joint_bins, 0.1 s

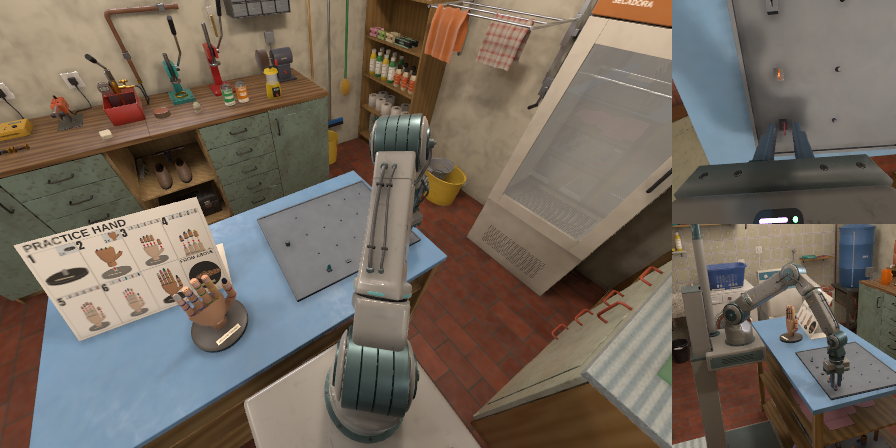R joints 39 52 -15 93 19 37 -153, 419 -423 38, 0 0 -100, 100 -2 0, 22. Torso joints 605. Base. Camera -8 108 776, 58 -35 -74, -51 -86 0

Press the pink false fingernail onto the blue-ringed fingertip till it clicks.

128 128 128 128 128 128 128 51 128 128 128 128
